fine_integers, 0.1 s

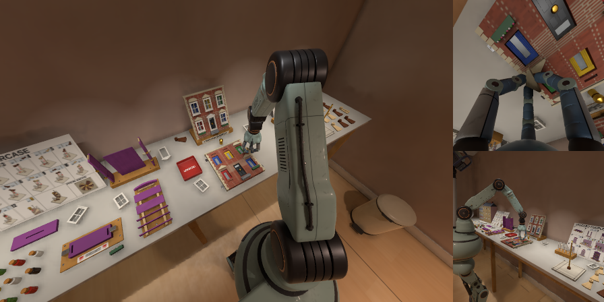R 451 -216 74, -1 0 -100, 94 34 -1, 14, tips 0 -12 147, 17 10 146, -13 7 146. Base. Camera 35 173 745, 55 -31 -78, -49 -87 0
45086,-21609,7443,-18057,-25606,147,1449,0,-1192,14650,1656,980,14640,-1279,697,14618,0,0,0

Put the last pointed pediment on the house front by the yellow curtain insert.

47617,-19565,7237,-12879,-28470,39,47,0,-718,14448,898,551,14269,-704,426,14366,12,-17,0
